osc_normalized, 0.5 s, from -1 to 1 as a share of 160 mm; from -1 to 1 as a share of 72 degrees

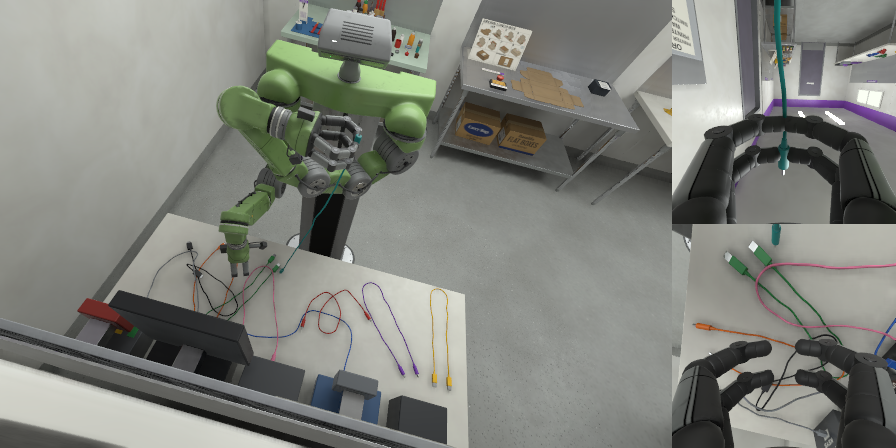R 452 -214 130, 3 -4 -100, 90 43 1, 22, tips 18 -19 131, 18 19 131, -18 19 130, -18 -19 131. L 404 86 712, 1 99 -10, -100 1 0, 0, tips 19 5 129, 18 -4 130, -18 -10 129, -18 11 129. Base. Camera 893 94 1124, -59 -2 -81, -23 96 14

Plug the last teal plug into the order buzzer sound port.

[0.001, 0.005, -0.002, -0.006, 0.001, 0.000, 0.64, 0.000, 0.000, 0.000, 0.000, 0.000, 0.000, 0.000, 0.000, 0.000, 0.000, 0.000, 0.000, -0.207, 0.620, -0.314, -0.025, -0.005, 0.200, 1.00, 0.000, 0.000, 0.000, 0.000, 0.000, 0.000, 0.000, 0.000, 0.000, 0.000, 0.000, 0.000, 0.000, 0.000, 0.000]
